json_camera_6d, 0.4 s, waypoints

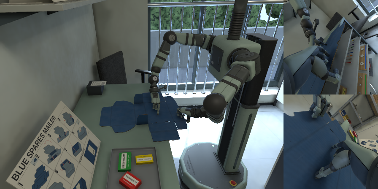R 100 102 1230, 0 88 47, 8 47 -88, 63, tips 13 -13 102, 13 89 104, 5 37 62, -9 34 55. L 253 149 1172, -25 69 67, 67 63 -39, 31, tips 13 -9 91, 13 -69 92, 5 -37 63, -8 -34 56. Base. Camera 693, -2 -88 -48
{"right": {"position": [0.100, 0.102, 1.230], "rotation": [0.997, -0.039, 0.068, 0.078, 0.469, -0.880], "gripper": 0.063, "thumb": [0.013, -0.013, 0.102], "index": [0.013, 0.089, 0.104], "middle": [0.005, 0.037, 0.062], "ring": [-0.009, 0.034, 0.055]}, "left": {"position": [0.253, 0.149, 1.172], "rotation": [0.695, -0.357, 0.625, 0.674, 0.625, -0.393], "gripper": 0.031, "thumb": [0.013, -0.009, 0.091], "index": [0.013, -0.069, 0.092], "middle": [0.005, -0.037, 0.063], "ring": [-0.008, -0.034, 0.056]}, "base": [0.000, 0.000, 0.000]}

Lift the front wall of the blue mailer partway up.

{"right": {"position": [0.101, 0.113, 1.239], "rotation": [0.998, -0.042, 0.056, 0.069, 0.473, -0.878], "gripper": 0.049, "thumb": [0.012, -0.008, 0.104], "index": [0.013, 0.089, 0.104], "middle": [0.005, 0.037, 0.062], "ring": [-0.009, 0.034, 0.056]}, "left": {"position": [0.230, 0.129, 1.159], "rotation": [0.695, -0.360, 0.622, 0.690, 0.579, -0.435], "gripper": 0.031, "thumb": [0.013, -0.009, 0.091], "index": [0.013, -0.069, 0.092], "middle": [0.006, -0.036, 0.062], "ring": [-0.008, -0.034, 0.056]}, "base": [0.000, 0.000, 0.000]}
